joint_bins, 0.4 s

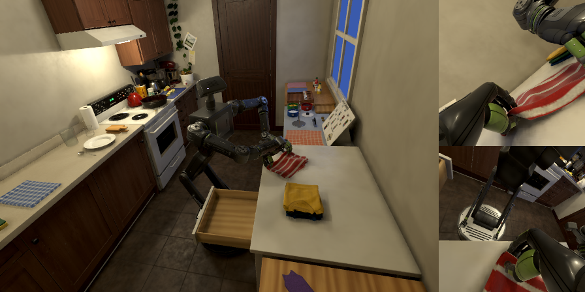R joints 71 -4 -86 63 99 -92 -101, 395 84 836, 14 -4 -99, -97 22 -14, 15, tips 15 33 123, 21 62 125, 4 64 125, -13 61 122, -27 63 109. L joints 70 74 -123 117 -63 -51 138, 457 280 850, 67 -18 -72, -70 17 -69, 10, tips 15 -34 124, 21 -60 125, 4 -59 125, -13 -60 122, -28 -62 109. Torso joints 412. Base. Camera 947 -1165 1795, -53 69 -49, 82 55 -11

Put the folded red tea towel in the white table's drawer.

128 128 128 130 128 128 130 0 128 134 127 128 124 127 128 126 128 128 127 128 128 127 128 128 128 128 128 128 128 128 27 128 128 128 128 128 128 128 128 128 128 128 128 128 128 128 128 128 128 128
